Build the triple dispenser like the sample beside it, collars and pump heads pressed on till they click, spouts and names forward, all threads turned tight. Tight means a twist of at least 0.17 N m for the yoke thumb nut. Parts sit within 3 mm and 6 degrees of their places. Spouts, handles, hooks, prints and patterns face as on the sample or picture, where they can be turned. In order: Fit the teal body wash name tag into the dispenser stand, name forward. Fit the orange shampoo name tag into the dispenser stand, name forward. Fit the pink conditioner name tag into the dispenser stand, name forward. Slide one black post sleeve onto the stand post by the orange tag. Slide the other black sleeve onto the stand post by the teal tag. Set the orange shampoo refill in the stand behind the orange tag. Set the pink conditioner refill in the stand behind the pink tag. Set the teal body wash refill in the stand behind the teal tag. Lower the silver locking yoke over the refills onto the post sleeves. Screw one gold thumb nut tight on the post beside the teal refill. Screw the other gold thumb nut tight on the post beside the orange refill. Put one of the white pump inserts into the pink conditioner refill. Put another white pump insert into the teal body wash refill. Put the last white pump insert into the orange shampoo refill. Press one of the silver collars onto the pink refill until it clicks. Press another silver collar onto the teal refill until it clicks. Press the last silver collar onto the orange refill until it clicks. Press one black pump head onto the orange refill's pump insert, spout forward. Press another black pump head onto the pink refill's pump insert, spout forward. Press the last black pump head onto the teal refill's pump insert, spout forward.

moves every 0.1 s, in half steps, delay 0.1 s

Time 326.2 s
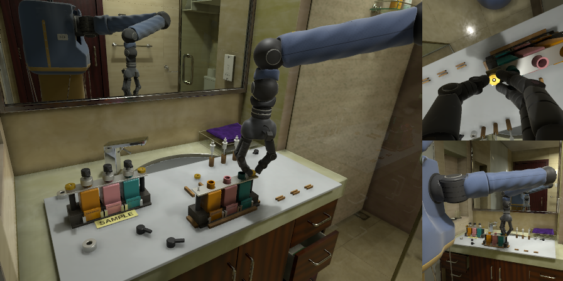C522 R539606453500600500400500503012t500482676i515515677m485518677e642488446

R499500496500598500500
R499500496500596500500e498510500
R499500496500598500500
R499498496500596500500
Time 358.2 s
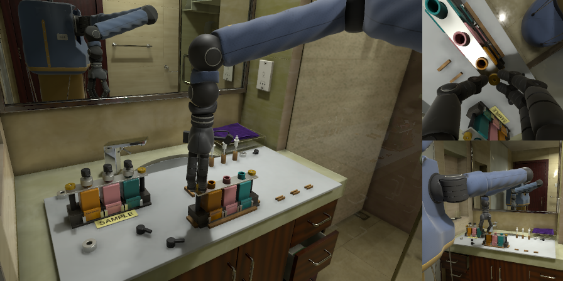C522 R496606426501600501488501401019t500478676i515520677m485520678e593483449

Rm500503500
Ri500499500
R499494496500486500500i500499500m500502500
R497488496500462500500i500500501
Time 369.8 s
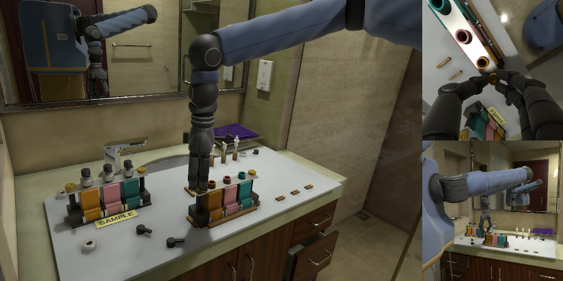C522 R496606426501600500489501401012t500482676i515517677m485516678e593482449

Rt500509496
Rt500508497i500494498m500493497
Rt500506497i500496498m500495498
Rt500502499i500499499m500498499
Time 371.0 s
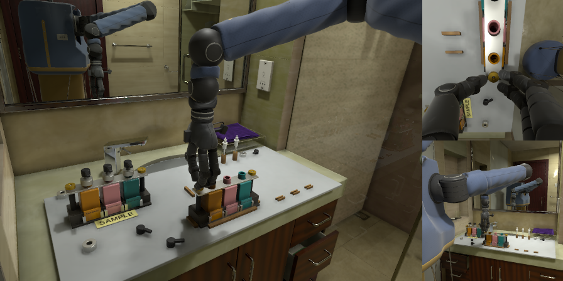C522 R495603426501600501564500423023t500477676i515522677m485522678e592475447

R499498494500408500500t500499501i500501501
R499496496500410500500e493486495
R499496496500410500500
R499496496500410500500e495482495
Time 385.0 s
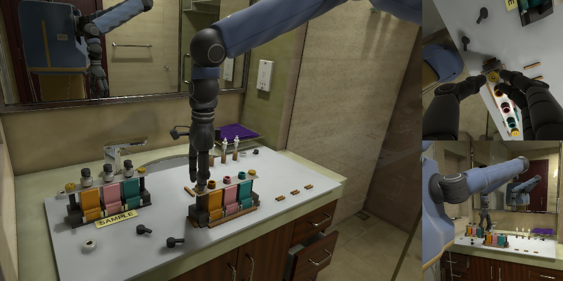C522 R496603425501600501483500598025t500476677i515523678m485523678e588464444

R499508496t500505500i500495500m500495500
R501518494
R501516496t500505500
R499508496500504500500t500504499i500497499m500497499
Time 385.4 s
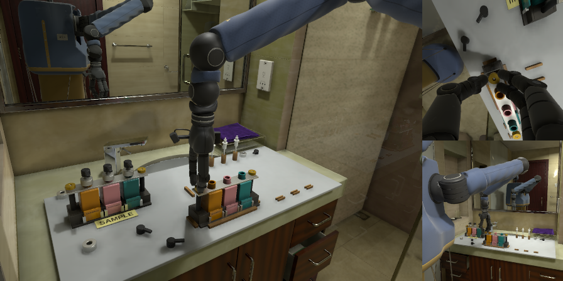C522 R496606424501600501483500599016t500480677i515519678m485518678e588465444

R499502496500526500500t500505498i500497499m500497499e498508502
R499502496500550500500t500506498i500496499m500496499
R497502496500572500500t500506498m500495499
R498502498500584500500i500495499
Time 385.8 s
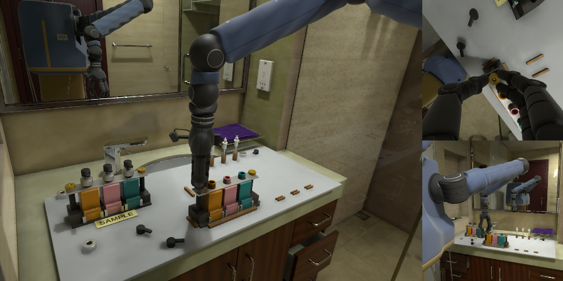C522 R496606424501600500515499599014t500482676i515518677m485518678e588467445

R500502498500590500500e508524509
R500502498500594500500t500503499i500497500m500498500
R500502498500594500500
R500502500500592500500i500497499e510528508
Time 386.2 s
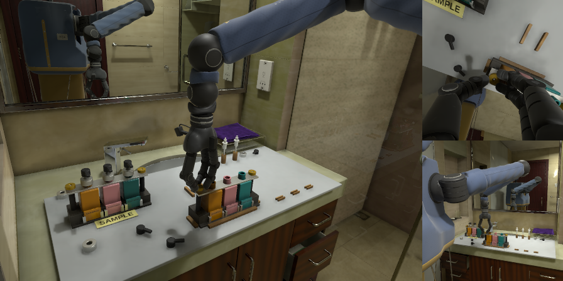C522 R495606424501600501572499569014t500481676i515518678m485518678e589472446

R500502500500592500500m500497499
R500502498500592500500i500498499
R500502500500592500500e509524506
R500502500502590500500
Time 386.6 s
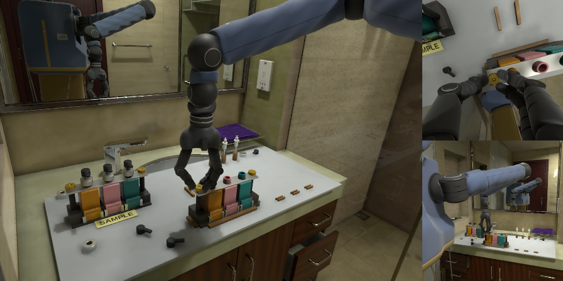C522 R495606425501600500599499511014t500481676i515516677m485518678e591476447

R502502500502592500500t500504499
R502502500500592500500e509524506
R502502500500594502500
R502502500500594502500
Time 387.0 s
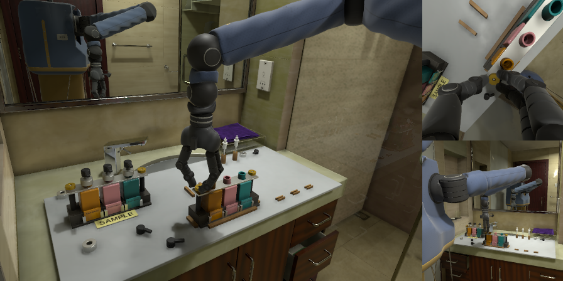C522 R495606425501600501585500448014t500481676i515517677m485518678e592479448

R504502497500592500500e511524506
R504502497500592500500
R502500498500592500500
R504500497500590500500e509522504
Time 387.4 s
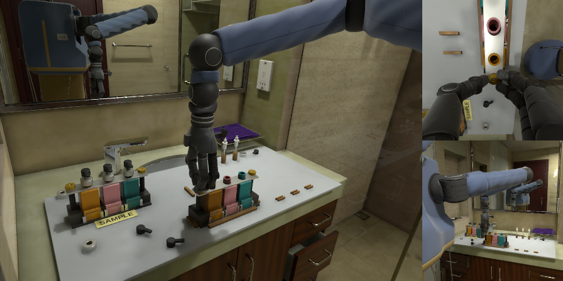C522 R496606426500600501535500406014t500481676i515517677m485518678e594483449

R504502497500582500500e504506501
R502502498500566500500e493480495
R502500498500540498500
hold
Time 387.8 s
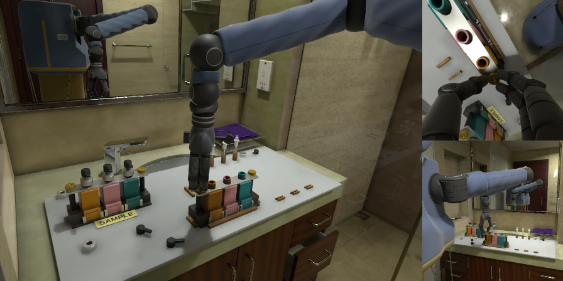C522 R496606426501600500489501401014t500481676i515517677m485518678e593481449

R502502498500504500500
hold
hold
R499498496t500503499i500499500m500498499
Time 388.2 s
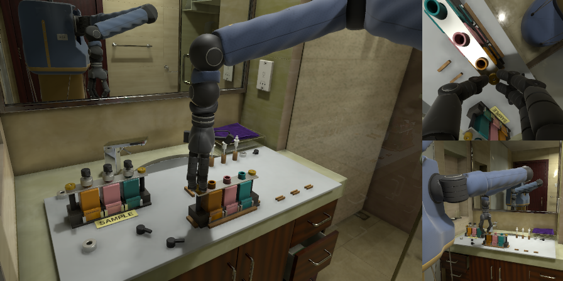C522 R496606426501600500488500401014t500481676i515517677m485518678e593481449

R499496496502496500500t500501500m500499500
R499492496502474500500t500499500i500501500m500501500
R499488496500448500500t500498500i500502500m500502500e497486496
R499484496500428500500t500497500i500504500m500504500e497476495
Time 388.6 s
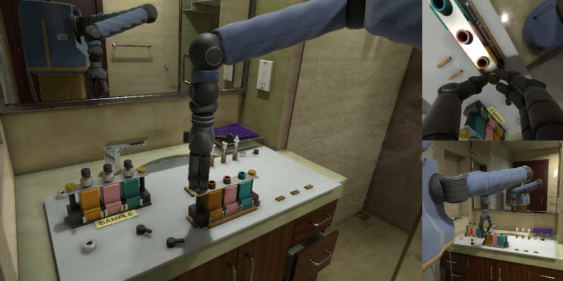C522 R496605426501600501506501400016t500480677i515518677m485518678e593479448

R497482496500416500500t500496500
R498486498500412500500i500503500m500503500
R500496498500410500500
R499498496500408500500t500499500e493484495
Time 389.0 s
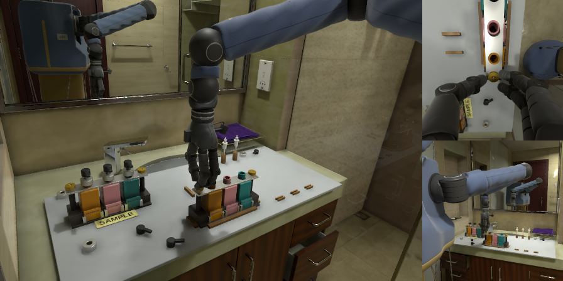C522 R496603426501600501564500423023t500476677i515522678m485522678e592475447

R497496495500408500500i500501501
R497496495500410500500
R499498494500410500500e493486495
R499498496500410500500
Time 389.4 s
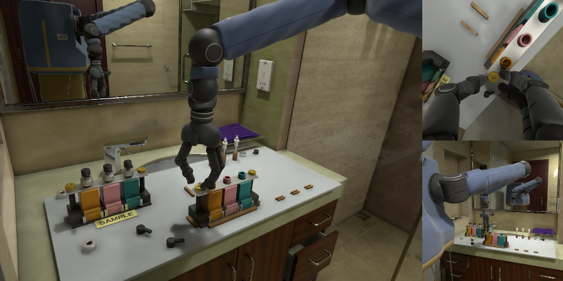C522 R495603425501600500598499479025t500476677i515523678m485522678e590471446

R501496496500410500500
R501498496500410500500e491484494
R501498496500408500500
R499496494500408500500e500498500
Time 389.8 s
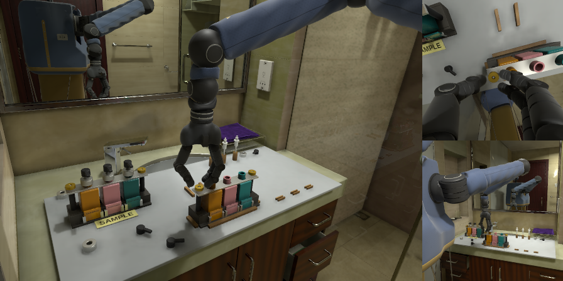C522 R495603425501600500590499544025t500476677i515523678m485522678e588466444

R501496494500412500500e507520507
R503498495500412500500
R504498497500410500500
R501496496500410500500
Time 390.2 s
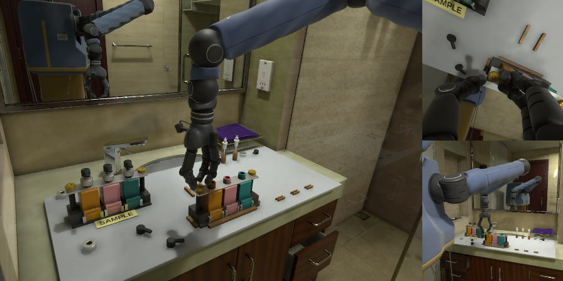C522 R496603424501600501544499590025t500476677i515523678m485522678e589467445

R501496496500412500500e495484495
R501498496500420500500
R502496498500434500500
R502498498500462500500
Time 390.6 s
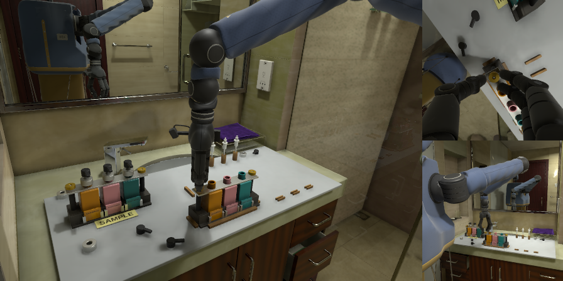C522 R496603424501600501489499599025t500476677i515523678m485522678e588463444

hold
hold
hold
R499506496t500505500i500494500m500496501
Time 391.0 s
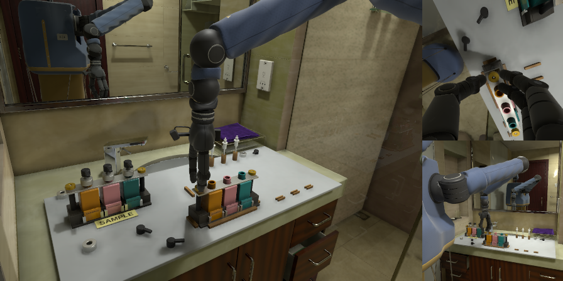C522 R496603424501600501483500598025t500476677i515523678m485522678e588463443

R499516496
R500516498t500505500m500495500
R500506498500504500500t500504499i500496499m500497499
R499500496500526500500t500501500i500499500e503510504
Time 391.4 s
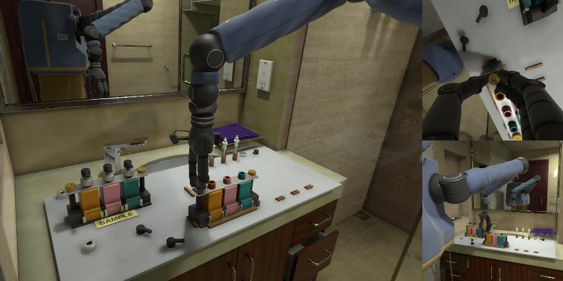C522 R496606424501600500484500599015t500480677i515517678m485518678e587465444

R499500496500550500500t500501500
R500500498500572500500t500501500m500498500e507520507
R500500498500584500500i500499499
R500500498502590500500t500502500m500497500
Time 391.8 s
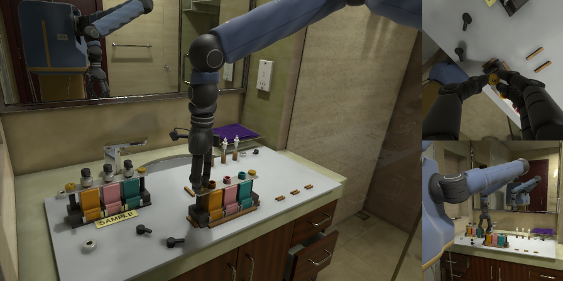C522 R495606424501600500530500595015t500480677i515517678m485518678e588468445

R502502498502592500500e508526509
R500502498500594502500t500502499
R500502500498592502500
R500500500500592500500i500501501e510524508
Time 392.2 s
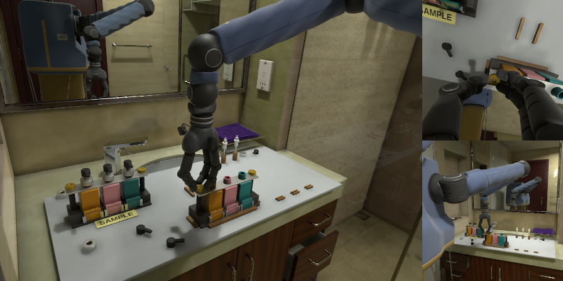C522 R495606425501600501582499557014t500481677i515516677m485518679e590473446

R500500500500592500500m500496499
R498500498500592500500t500502499e505520505
R500500500500592500500
R500500500500592500500
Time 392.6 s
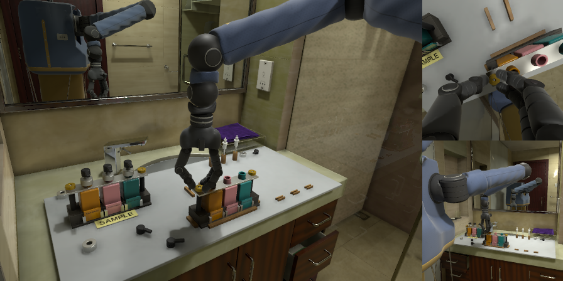C522 R495606425501600500600499495013t500482676i515515678m485519679e591476447

R502502500500594500500t500502500i500503501m500495498
R502502500500592500500m500494498e511520506
R502500500502592500500
R500500498502590500500
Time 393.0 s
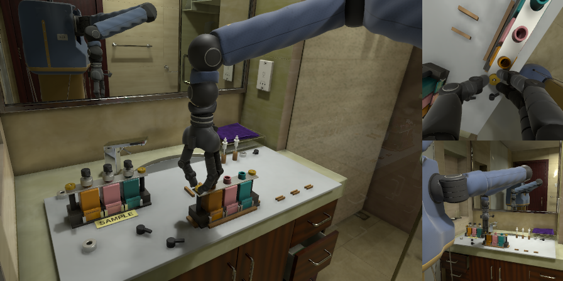C522 R496606426501600500575499434013t500482677i515517678m485518678e592480448

R500500498500590502500t500501500m500494498
R502500498500592502500e511520504
R504500497500590500500i500501500
R502500498500582500500
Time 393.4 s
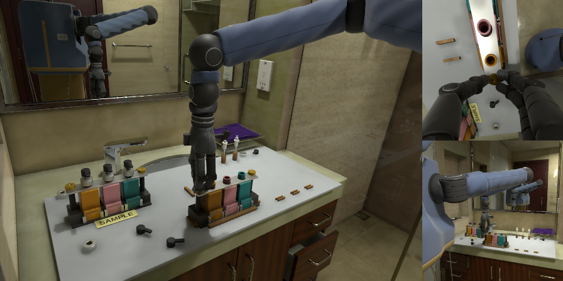C522 R496606425500600501520500402014t500482677i515517678m485517678e594483449

R502500498500568500500e504502501
R502500498500540500500
Ri500499500
Rt500501499m500494498
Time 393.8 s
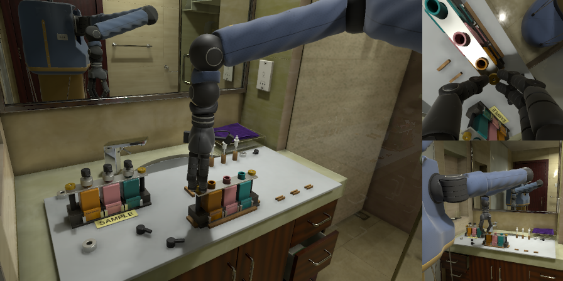C522 R496606425500600500488500401014t500481677i515518678m485517678e594483449

hold
Rt500497499i500504500m500499499
R500498498t500494500i500507500m500502499
R500494500502496500500t500494500i500507500m500503499
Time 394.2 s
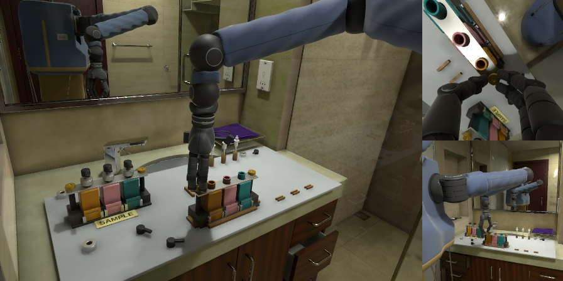C522 R496606425500600500488500401018t500479676i515520678m485518678e594483449

R500490498502474500500i500503500m500503499
R499484496500450500500t500499500m500503500e497484496
R499482496500430500500i500499500m500503501e495480495
R498482498500416500500e495480495
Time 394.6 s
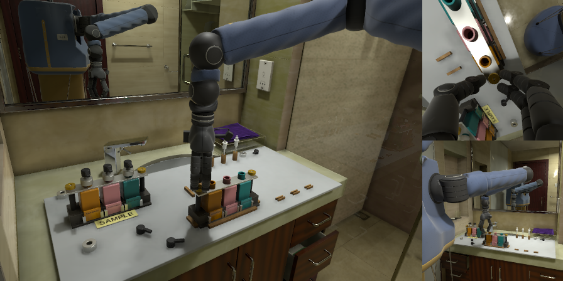C522 R496604426501600501520501402025t500475676i515524678m485522677e593480448

R497488496500410500500e495480495
R497494496500408500500
R497496496500410500500
R499498496500410500500
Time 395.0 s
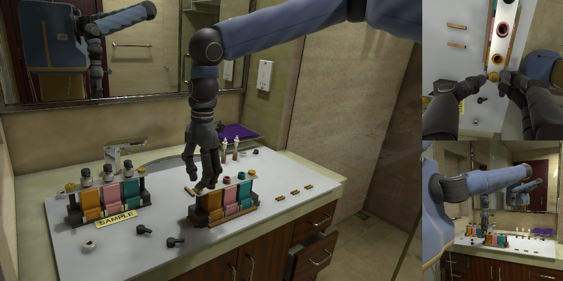C522 R495603425501600500576500435025t500475676i515523678m485523678e592476447

R499498494500410500500e493484495
R499498494500410500500
R499496494500410500500
R501496496500410500500e497486496
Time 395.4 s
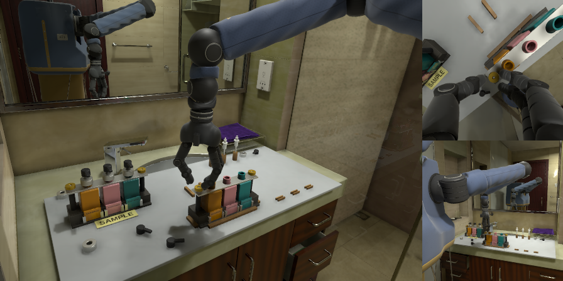C522 R495603425501600500600499495025t500475676i515523678m485523678e591472446

R501496496500410502500
R501496496500410500500
R501498494500410500500e491482494
R499498494500410500500
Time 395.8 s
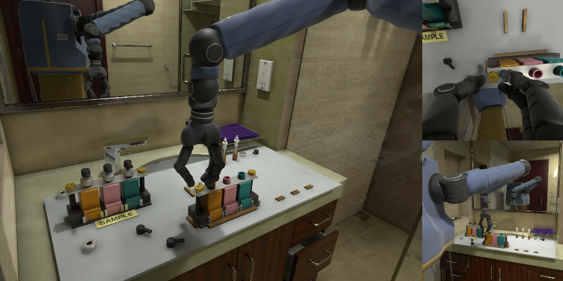C522 R495603425501600500582499557025t500475676i515523678m485523678e589468445

R501496496500410500500
R501496496500410500500e507512505
R503498495500408500500
R504500497500412500500
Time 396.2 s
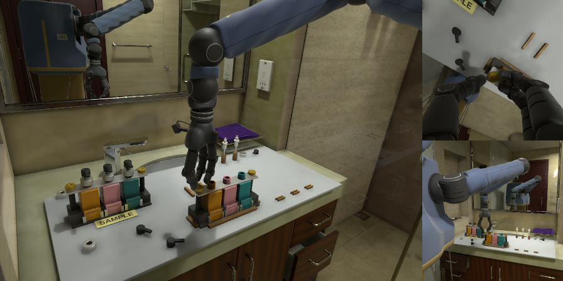C522 R496603424501600500529499596025t500475676i515523678m485523678e589467445

R502496498500420500500
R501496496500436500500
R499496496500462500500
hold
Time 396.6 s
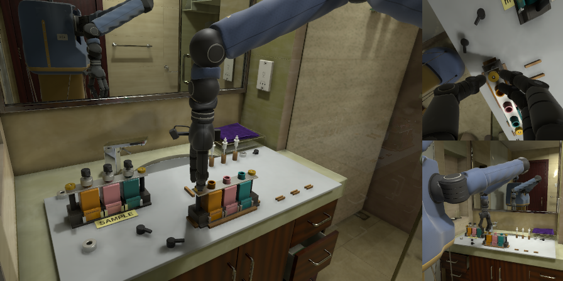C522 R496603424501600500484500599025t500475676i515523678m485523678e588465444

hold
R502498498
hold
hold
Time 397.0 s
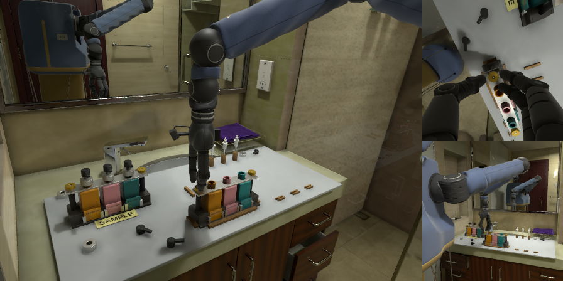C522 R496603424501600500483500599025t500475676i515523678m485523678e589465444

R499508496t500504500i500495500m500496500
R501518494
R501518496t500504500i500495500m500496500
R500508498500504502500i500498499
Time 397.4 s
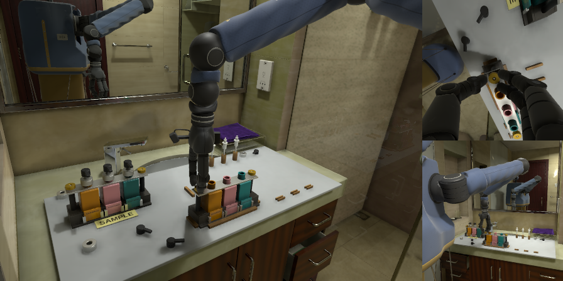C522 R496606424501600500483500599017t500479676i515519678m485519678e588467445

R500500498500524502500t500504499i500496499m500497499
R499498496500550500500t500505498i500495499m500496499
R499498496500572500500t500506498i500495499m500496499
R497498496502584500500t500506498i500495499m500495499e501522506
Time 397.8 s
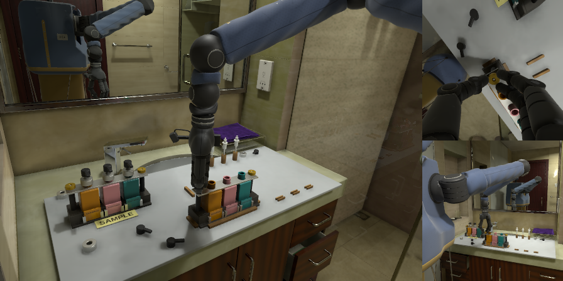C522 R496606424500600500515500599013t500481676i515516678m485517677e589470446

R500498498500588500500t500506498
R500500498500590500500t500504499i500499499m500496499
R500502498500592500500t500501500m500498499e506524507
R500502498500592500500
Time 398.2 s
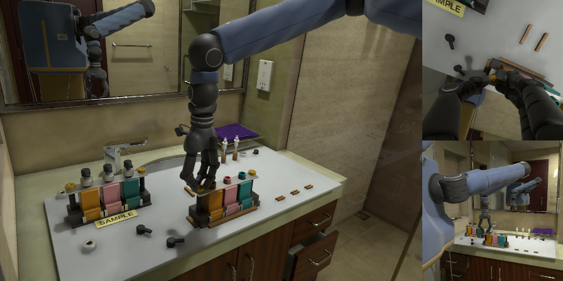C522 R496606424501600501571499570011t500483676i515515677m485518678e590473447

R498500498500592500500m500495498
R500500498500590500500i500500501e509522506
R500500498500588500500
R500500498500590500500
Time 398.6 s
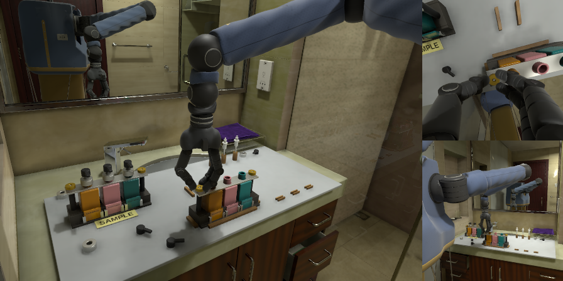C522 R496606425501600501599499512011t500482676i515514677m485518678e591477448

R500500498500590500500e509522506
R500500498500588500500i500501500
R500502498500578500500t500502499
R500504498500566500500
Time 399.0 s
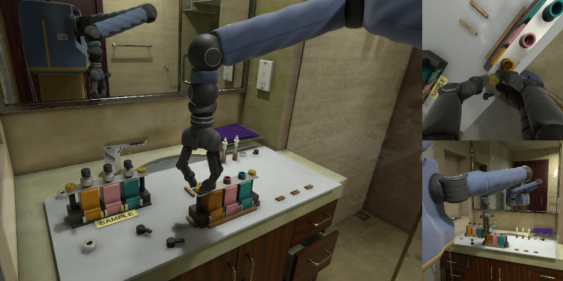C522 R496606425501600500588499452011t500482676i515514677m485518678e592481449

R499502496500540500500
hold
hold
Ri500501501
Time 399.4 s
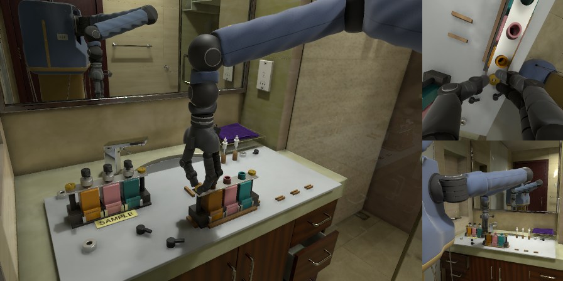C522 R496606425501600500578499437011t500482675i515514677m485518678e593483449

hold
hold
hold
hold
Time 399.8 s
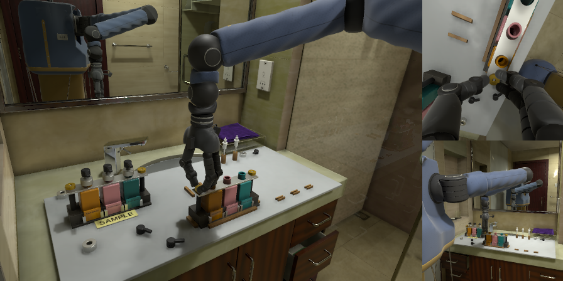C522 R496606425501600500578499437011t500482675i515514677m485518678e593483449

R499502496500520502500e502502500
R500502498502540502500
R500502498500554500500
R500502498500562500500
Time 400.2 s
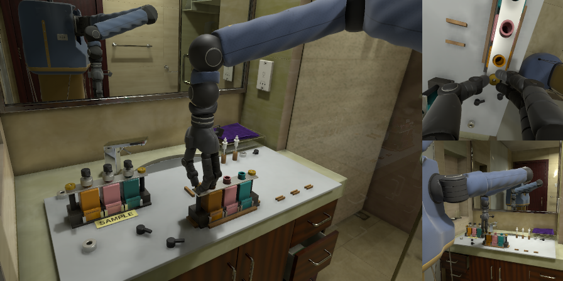C522 R496606425501600501561500421011t500482675i515514677m485518677e593483449

R500502498500560500500
R500502498500550500500
R500502498500530500500
hold
